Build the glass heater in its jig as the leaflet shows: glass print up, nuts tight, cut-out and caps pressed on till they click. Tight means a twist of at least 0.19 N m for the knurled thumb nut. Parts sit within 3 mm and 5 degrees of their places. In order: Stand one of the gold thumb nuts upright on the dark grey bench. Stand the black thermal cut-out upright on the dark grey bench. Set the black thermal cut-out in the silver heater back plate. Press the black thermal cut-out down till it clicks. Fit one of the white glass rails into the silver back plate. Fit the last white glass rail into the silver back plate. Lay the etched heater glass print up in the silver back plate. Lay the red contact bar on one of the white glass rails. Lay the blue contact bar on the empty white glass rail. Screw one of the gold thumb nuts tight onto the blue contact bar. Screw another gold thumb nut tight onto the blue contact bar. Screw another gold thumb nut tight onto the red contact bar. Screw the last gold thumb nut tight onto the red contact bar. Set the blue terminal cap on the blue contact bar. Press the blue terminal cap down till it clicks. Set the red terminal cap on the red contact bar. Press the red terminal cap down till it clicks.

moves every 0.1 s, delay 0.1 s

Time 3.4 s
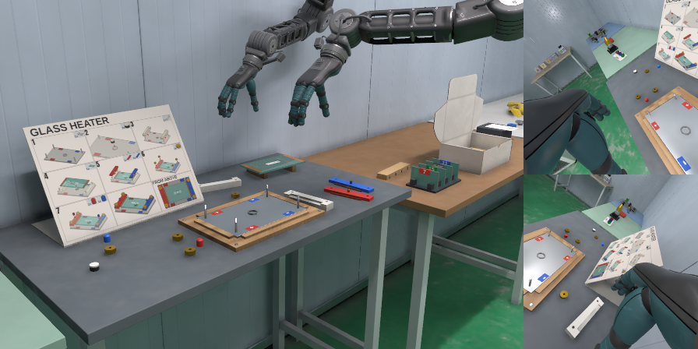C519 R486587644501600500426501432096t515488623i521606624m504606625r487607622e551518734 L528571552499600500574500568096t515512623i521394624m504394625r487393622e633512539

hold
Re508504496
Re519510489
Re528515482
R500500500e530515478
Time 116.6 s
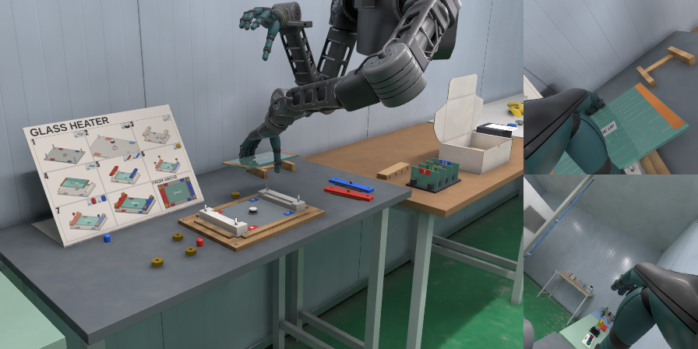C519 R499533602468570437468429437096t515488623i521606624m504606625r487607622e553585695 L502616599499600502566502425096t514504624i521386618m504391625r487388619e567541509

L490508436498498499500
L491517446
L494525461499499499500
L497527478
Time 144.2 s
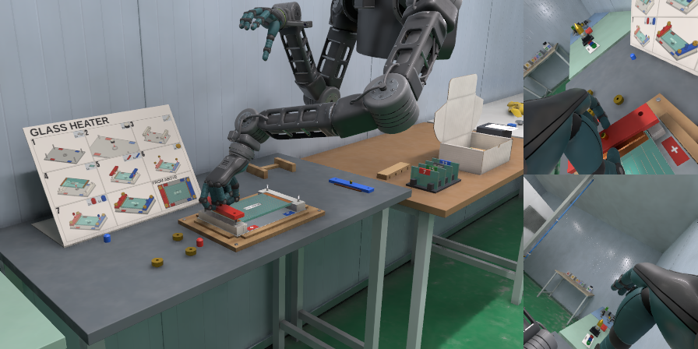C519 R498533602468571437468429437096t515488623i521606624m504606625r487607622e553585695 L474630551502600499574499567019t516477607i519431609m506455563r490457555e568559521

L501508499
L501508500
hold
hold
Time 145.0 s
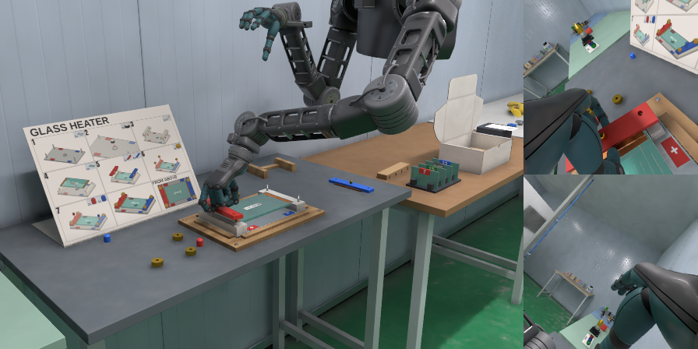C519 R498533602468571437468429437096t515488623i521606624m504606625r487607622e553585695 L473631551502600499574499567018t516477607i519433606m506455563r490457555e568560522

Lt502485493i501513497
L503505500
L502503502
L500500502
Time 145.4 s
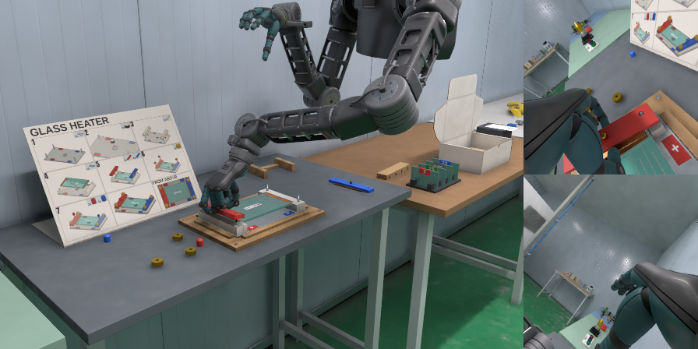C519 R498533602468571437468429437096t515488623i521606624m504606625r487607622e553585695 L474632550502600499574499567018t517477608i518432607m506455563r490457555e568560522

L499499502
hold
L498499501
L497500500
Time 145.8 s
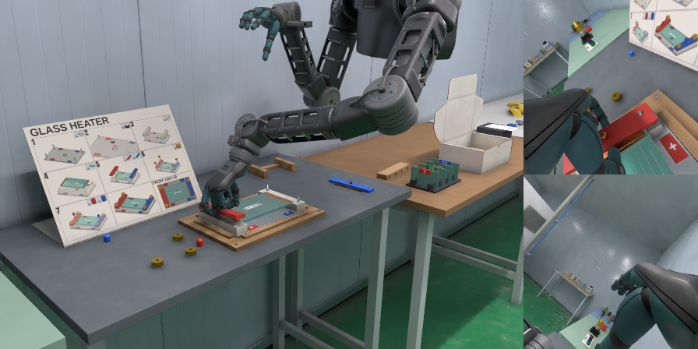C519 R499533602468570437468429437096t515488623i521606624m504606625r487607622e553585695 L474633551503600499574499567018t517477607i518432608m506455563r490457555e568560522

hold
L498499499
hold
L499499498
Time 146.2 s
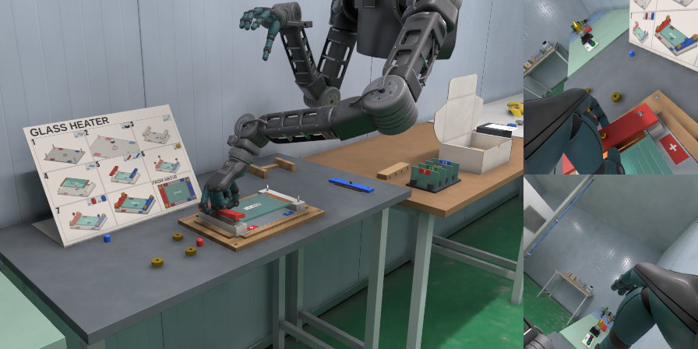C519 R499533602468571437468429437096t515488623i521606624m504606625r487607622e553585695 L474633551503600499574499567018t517477607i518432608m506455563r490457555e568560522

L500500500
L501500501
hold
hold
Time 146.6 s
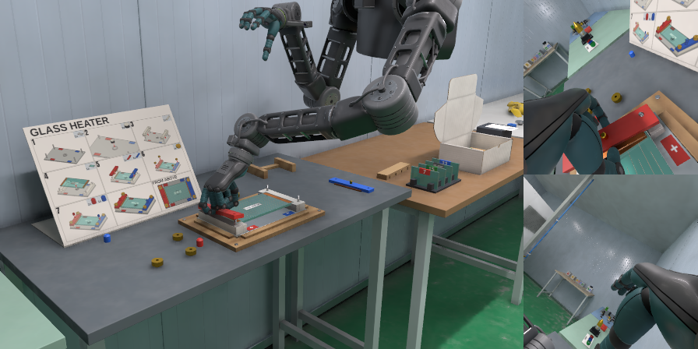C519 R499533602468571437468429437096t515488623i521606624m504606625r487607622e553585695 L474632551502600499574499567018t517477607i518432608m506455563r490457555e568560522

hold
L500500500505499495500
L501501500509497491500
L500500499508497493500
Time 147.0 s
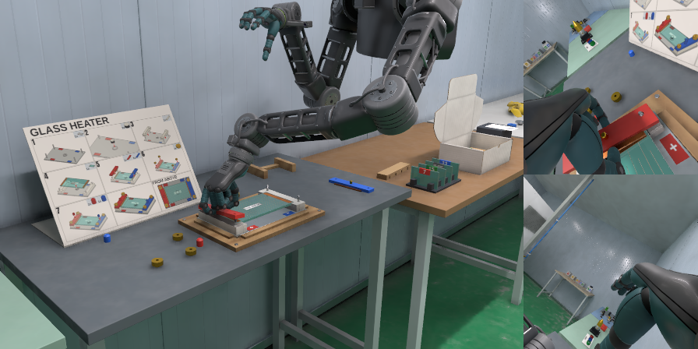C519 R499533602468571437468429437096t515488623i521606624m504606625r487607622e553585695 L474633551505600501573496568018t517477607i518432608m506455563r490457555e567560522

L500499499505499499500
L500499500503500502500
L501500500502500502500
L500500500502500502500
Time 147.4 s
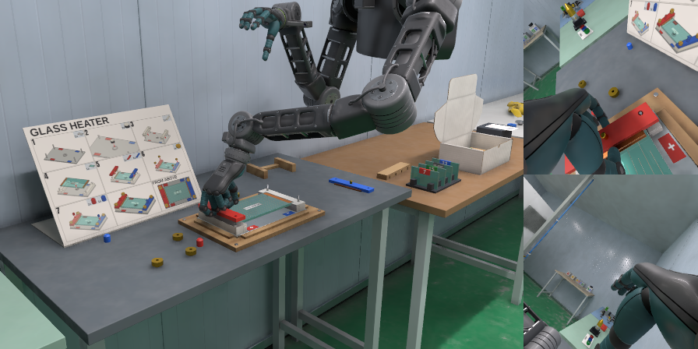C519 R499533602468571437468429437096t515488623i521606624m504606625r487607622e553585695 L474633551509599510572486568018t517477607i518432608m506455563r490457555e567559522

L499500499502500503500e503497495
L500500499502500503500
L501499500502500502500
L501500501503500502500
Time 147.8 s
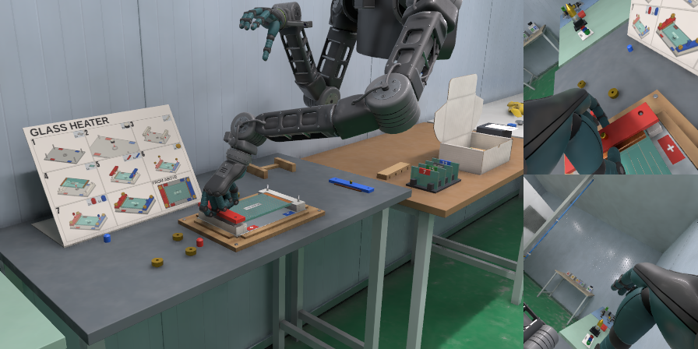C519 R499533602468571437468429437096t515488623i521606624m504606625r487607622e553585695 L474633551506599513572487568018t517477607i518432608m506455563r490457555e569559520

L500500501503500502500
hold
hold
hold
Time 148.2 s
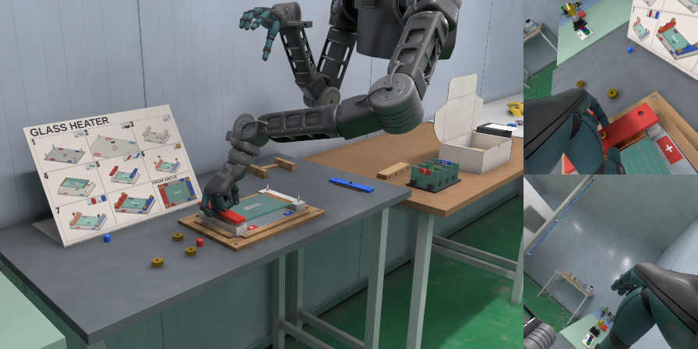C519 R499533602468570437468429437096t515488623i521606624m504606625r487607622e553585695 L474633551504599516572486568018t517477607i518432608m506455563r490457555e570559519

L499500500500500501500
L499499500499499501500
L499499499
L499499499499500499500
L500500500
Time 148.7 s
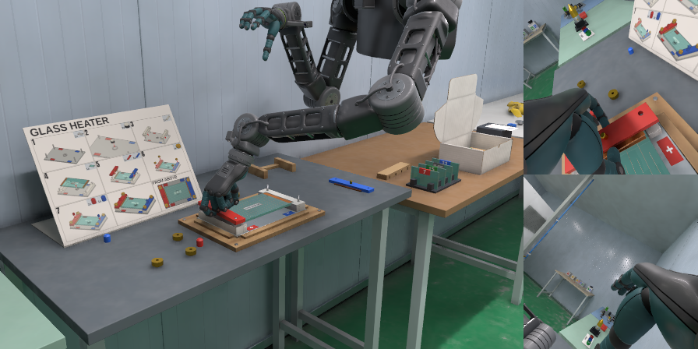C519 R499533602468571437468429437096t515488623i521606624m504606625r487607622e553585695 L474633551503599516572487568018t517477607i518432608m506455563r490457555e570559520

L501500502499500499500
L500500501499500499500
L499500499498500499500
L499500500
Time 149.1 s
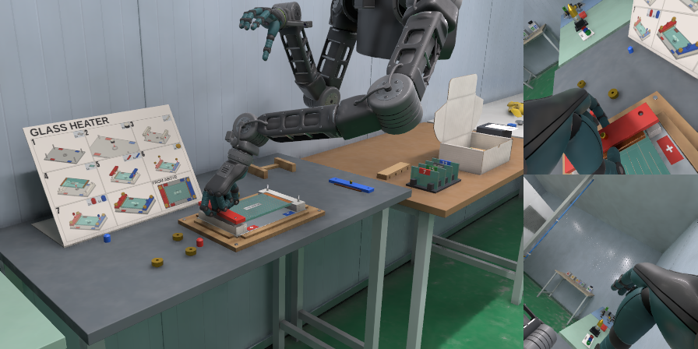C519 R499533602468571437468429437096t515488623i521606624m504606625r487607622e553585695 L474633551504599514572487568018t517477607i518432608m506455563r490457555e569559520

L501499501499500499500t502485493
L501499501499500499500
L500499500499500499500
L499500500499500499500
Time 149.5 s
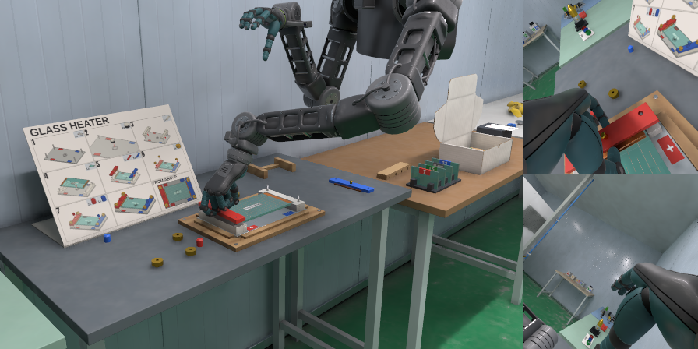C519 R499533602468571437468429437096t515488623i521606624m504606625r487607622e553585695 L474632551505599512572487569018t517477607i518432608m506455563r490457555e569559520

hold
hold
L500506500
L500511500
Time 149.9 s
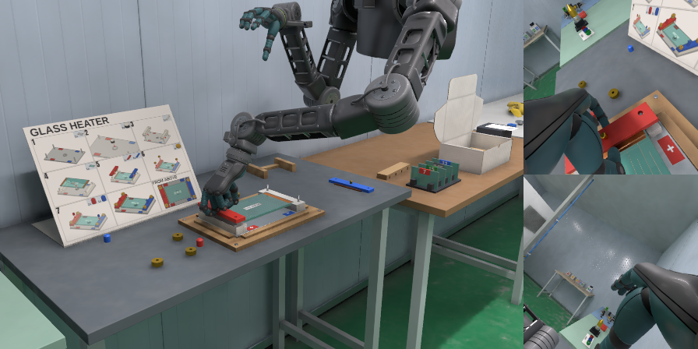C519 R499533602468571437468429437096t515488623i521606624m504606625r487607622e553585695 L474632551506599512572487569018t517477608i518432608m506455563r490457555e568559521

L501510500
hold
hold
Lt501492496i500507498
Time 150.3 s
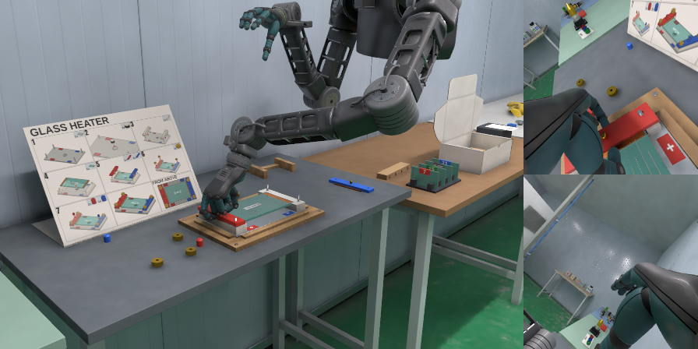C519 R498533602468570437468429437096t515488623i521606624m504606625r487607622e553585695 L474635551506599512572488569018t517477608i518432608m506455563r490457555e568560522

L501502500t500501500i500501500
Lt500502500i500498500
Lt500505500i500496500
Lt498508500i499490500m500501503r500501503
Lt499505500i498489501m500500506r500502506
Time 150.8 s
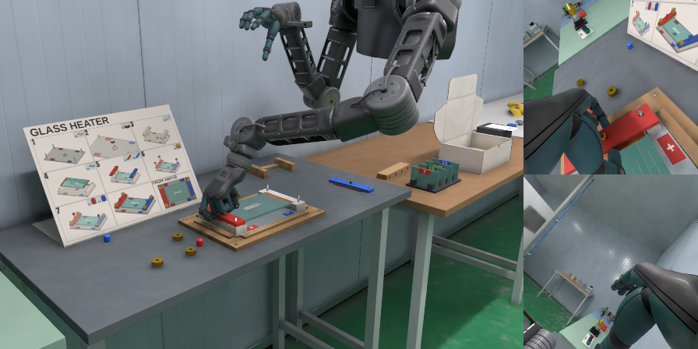C519 R498533602468571437468429437096t515488623i521606624m504606625r487607622e553585695 L474635551506599512572488569022t517480608i518430607m506455563r490457556e568560522

Lt499502499i498493500m500501507r500502507
Lt500499499i499499500m500500506r500501506
L499495500m500500505r500501504
L500488500r500500503
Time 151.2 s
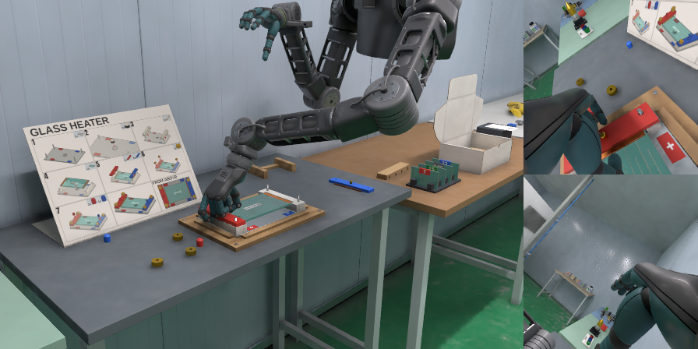C519 R499533602468571437468429437096t515488623i521606624m504606625r487607622e553585695 L474636551506599512572487569030t516484607i516422607m506456571r490459564e568560522

L501477501500503500500i500501500m500500502
L504468504501507499500
L513465512501515499500
L527468524501524499500e517482476
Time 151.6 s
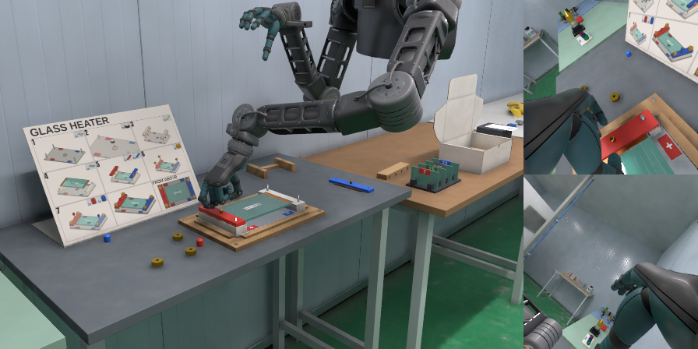C519 R499533602468570437468429437096t515488623i521606624m504606625r487607622e553585695 L475625552507599512576487564029t516484607i516423607m506456574r490459566e569557519

L540478534501532499500e522482475
L545488540502537499500e524484478
L547496542503541499500e523487482
L547499543503545500500e519486485
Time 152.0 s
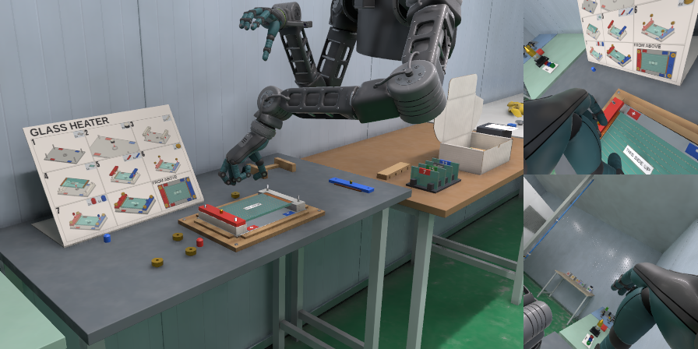C519 R499533602468570437468429437096t515488623i521606624m504606625r487607622e553585695 L491617566513599508596486523029t516484607i516423607m506456574r490459566e577551510

L547500542503548500500e514486487
L546500542504550500500e508487490
L546501541504551500500e502489493
L546501541504552501500e495491496
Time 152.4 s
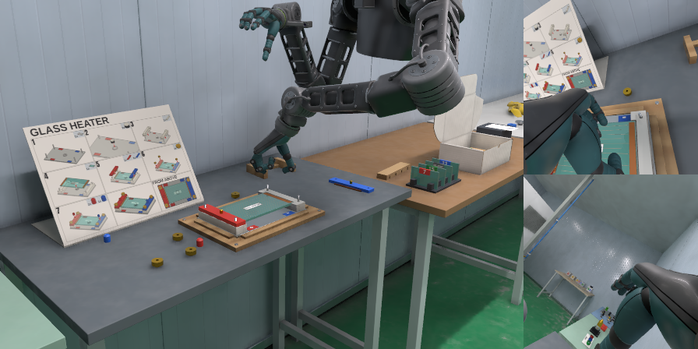C519 R499533602468571437468429437096t515488623i521606624m504606625r487607622e553585695 L511617582516599502589486457029t516484607i516423607m506456574r490459566e583546504

L546500541505552501500
L545500541505552502500
L545500541505552502500
L547500542505551502500
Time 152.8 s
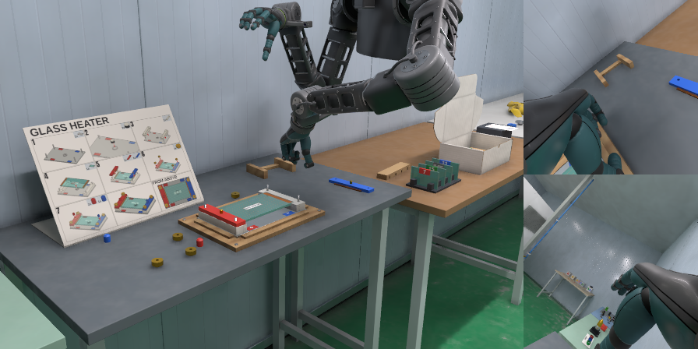C519 R499533602468570437468429437096t515488623i521606624m504606625r487607622e553585695 L530617598512599496538492408029t516484607i516423607m506456574r490459566e580543504

L547500542505549502500
L548501542504546503500
L548503541504543503500
L548505541504539502500e469518533
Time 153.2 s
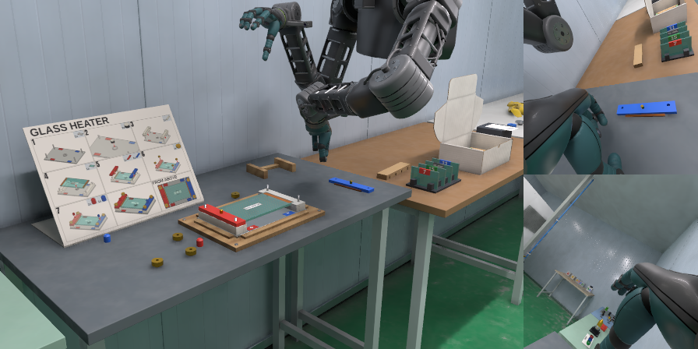C519 R499533602468571437468429437096t515488623i521606624m504606625r487607622e553585695 L551617617504600496465498406029t516484607i516423607m506456574r490459566e567551514

L542511536503533502500
L534518529502525502500
L524521519502517501500
L512519510501511500500
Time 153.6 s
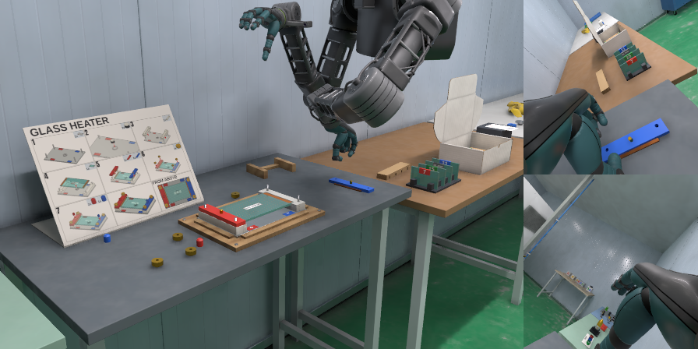C519 R498533602468571437468429437096t515488623i521606624m504606625r487607622e553585695 L565623629500600499434499425029t516484607i516423607m506456574r490459566e559556525

L503513503501506500500
hold
L501502500
hold
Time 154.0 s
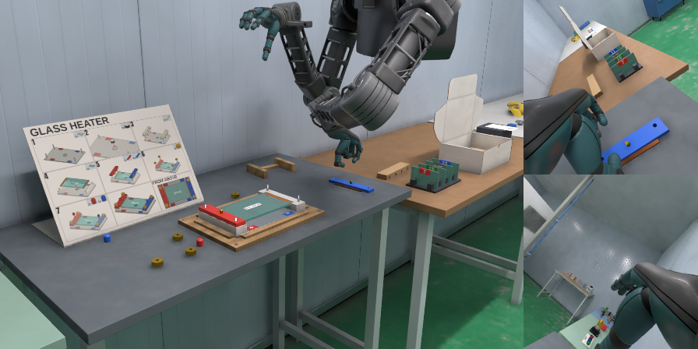C519 R499533602468571437468429437096t515488623i521606624m504606625r487607622e553585695 L567627630500600500429500430029t516484607i516423607m506456574r490459566e558559529

L500500500
L502503500
L506509500500499501500
L509516500
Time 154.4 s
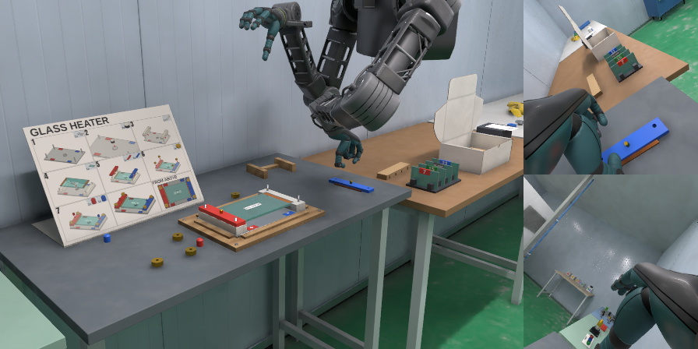C519 R498533602468570437468429437096t515488623i521606624m504606625r487607622e553585695 L567628630500600500429500430029t516484607i516423607m506456574r490459566e558559529

L508521500
L505524499
L502526500
L500524500
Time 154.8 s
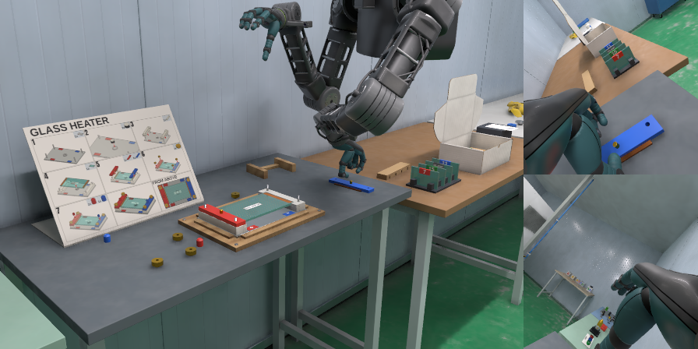C519 R499533602468571437468429437096t515488623i521606624m504606625r487607622e553585695 L570637630500600500429500429029t516484607i516423607m506456574r490459566e561562530

L500520500
L500514499
hold
hold
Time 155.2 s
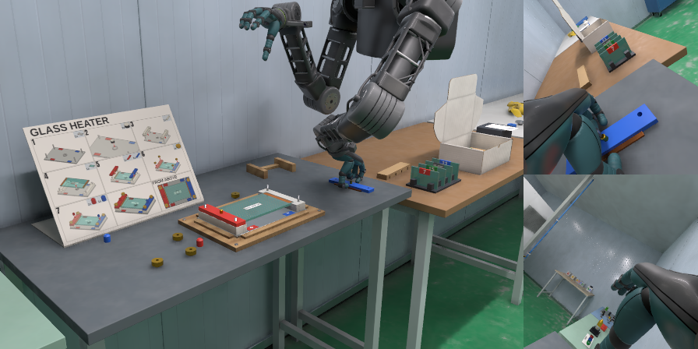C519 R499533602468571437468429437096t515488623i521606624m504606625r487607622e553585695 L570644630500600500429500429029t516484607i516423607m506456574r490459566e563565532

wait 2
Lt501494499i501505500
hold
Lt501495500i501505500
Li500505500
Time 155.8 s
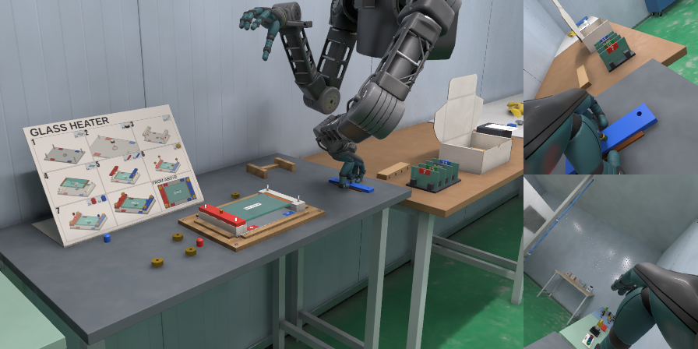C519 R499533602468571437468429437096t515488623i521606624m504606625r487607622e553585695 L570644630499600500429500429023t517479606i517427607m506456574r490459566e563565532

Li500505500
Lt500501500i500505500
Lt500498499i501504499m500500499r500500499
Lt500492497i501508496m500500497r500500497
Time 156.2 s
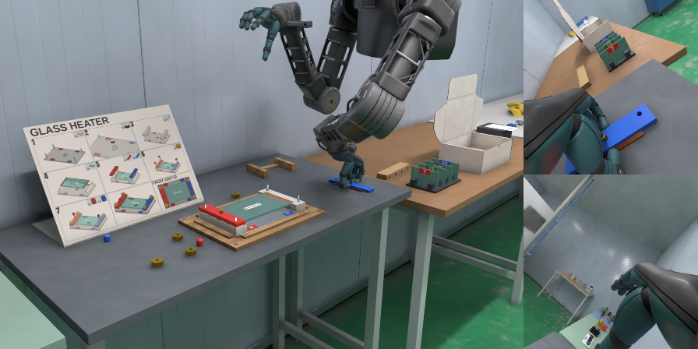C519 R499533602468571437468429437096t515488623i521606624m504606625r487607622e553585695 L570644630499600500429500429020t517479607i517431608m506456574r490459566e563565532

Lt501486495i502511494
Lm500500497r500500497
Lt501485494i503515494m500500497r500500497
Lt501485495m500500497
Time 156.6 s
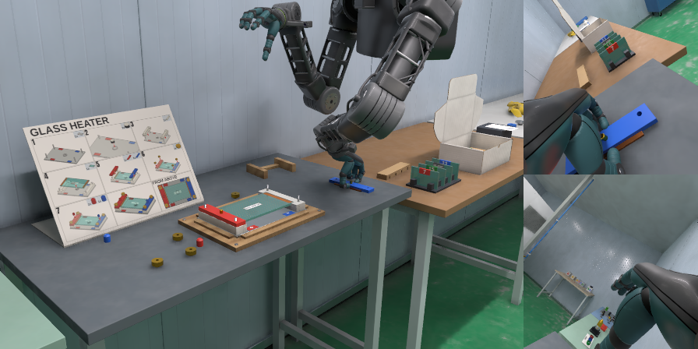C519 R499533602468571437468429437096t515488623i521606624m504606625r487607622e553585695 L570644630499600500429499429019t517478607i517431607m506456571r490459563e563565532

L500499500m500500497r500499497
L500496500
L500491500t501485494m500500497r500499497
L500485501
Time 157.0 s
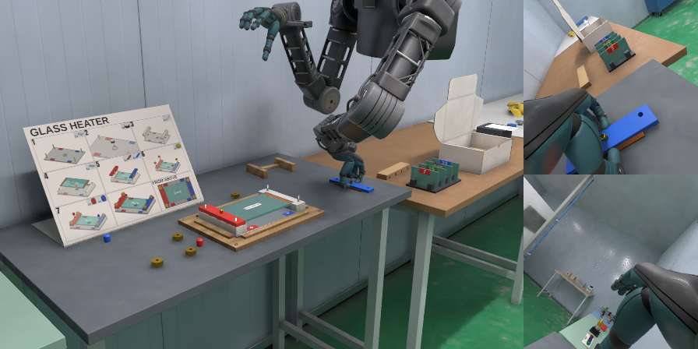C519 R499533602468571437468429437096t515488623i521606624m504606625r487607622e553585695 L570644630499600500429500429018t517478608i518432608m506456567r490459559e563565532

L498475499m500500497r500499498
L496463497
L488455491501501500500
L477452483m500499499r500499499
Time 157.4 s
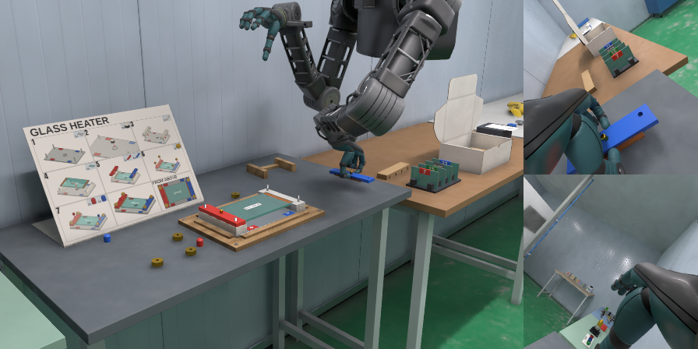C519 R499533602468570437468429437096t515488623i521606624m504606625r487607622e553585695 L570634630499600500429500429018t517478608i518432608m506456564r490457557e561562529

L464460472500501500500
L455474463
L449488459500501500500e499474479
L447496458500501500500e499478484
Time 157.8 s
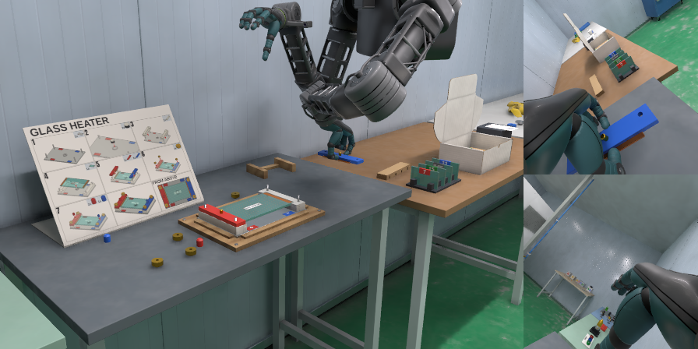C519 R498533602468570437468429437096t515488623i521606624m504606625r487607622e553585695 L554617618499600501428500430019t517478608i518432608m506455563r490457556e559549518

L446499458500502500500e499483489
L447500457e498486493
L447502457
L448506458499501500500
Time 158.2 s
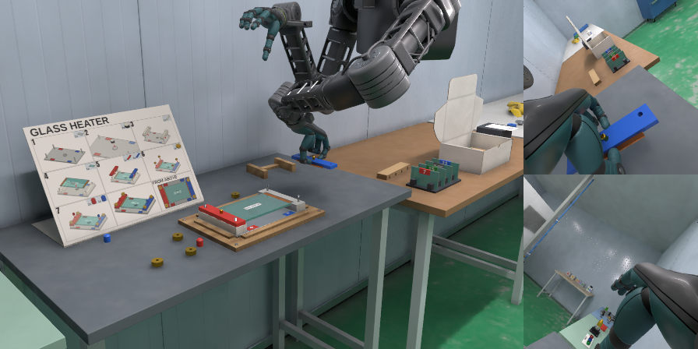C519 R499533602468570437468429437096t515488623i521606624m504606625r487607622e553585695 L535617603499600501427500432019t517478608i518432608m506455563r490457556e559543515

L455513464
L466521473
L480524483
L491521493
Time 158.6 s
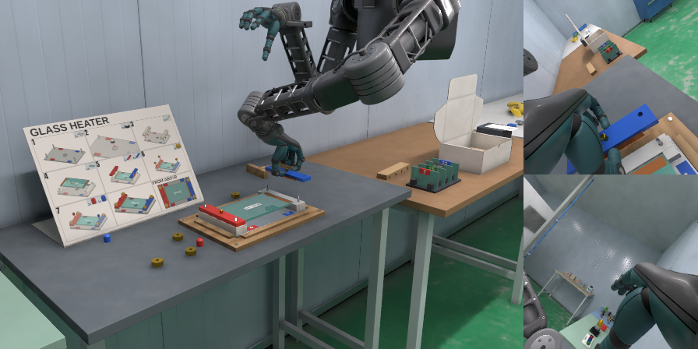C519 R498533602468570437468429437096t515488623i521606624m504606625r487607622e553585695 L516622588500600501426500432019t517478608i518432608m506455563r490457556e556543517

L498514498
hold
hold
L500500500
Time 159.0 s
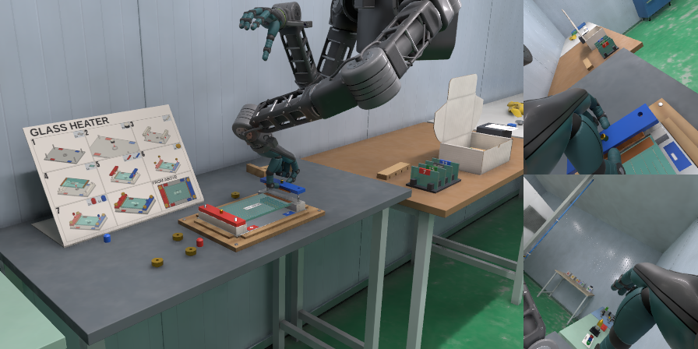C519 R499533602468571437468429437096t515488623i521606624m504606625r487607622e553585695 L514628586500600500426500432019t517478608i518432608m506455563r490457556e556545519

hold
L500501500501499501500
L499503500501497503500
L499505499501497503500
L500507500
